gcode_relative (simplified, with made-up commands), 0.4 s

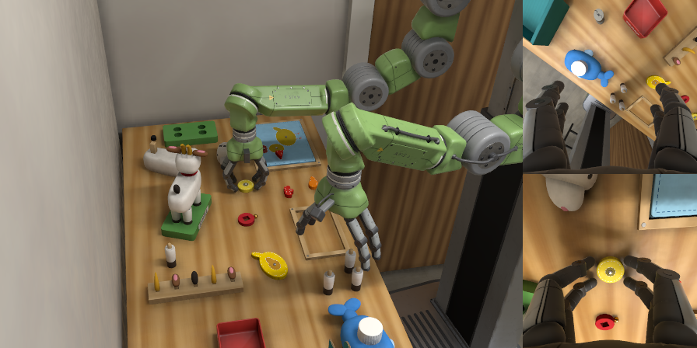R 543 -259 20, 0 0 -100, -98 18 0, 40, tips 18 -28 146, 18 28 146, -18 29 146, -18 -29 146. L 513 241 251, -1 0 -100, 53 -85 -1, 126, tips 18 74 147, 18 -74 147, -18 -74 147, -18 74 147. Base. Camera 938 1045 1115, -25 -75 -62, -95 32 0

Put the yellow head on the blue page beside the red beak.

T1 G91 G1 X0.1 Y0.4 Z-3.8 A0.0 B0.0 C0.0 S9.8
T1 M100 (thumb) 0.0 7.9 -1.7
T1 M100 (index) 0.0 -10.8 -2.6
T1 M100 (middle) 0.0 -10.0 -2.2
T1 M100 (ring) 0.0 9.9 -2.2
